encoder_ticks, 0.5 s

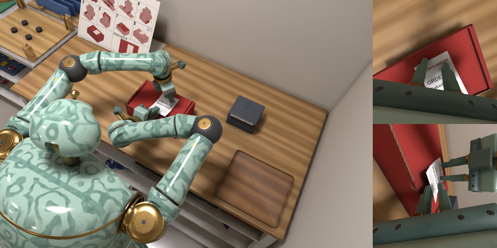R joints 124 10 -103 130 95 -141 84, 527 -29 925, 90 -8 -43, 43 -2 90, 14. L joints 124 4 -96 67 131 -96 50, 630 -35 912, 16 -13 -98, -67 -75 -1, 30. Torso joints 147. Base. Camera -15 -395 1821, 51 22 -83, 46 -89 5
3460,2167,871,3530,3130,447,3009,14,3460,2093,953,2810,3535,952,2618,30,147,0,0,2048

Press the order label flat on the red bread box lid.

3486,2446,1040,3605,3246,605,2688,65,3474,2135,942,2945,3518,984,2694,30,147,0,0,2048
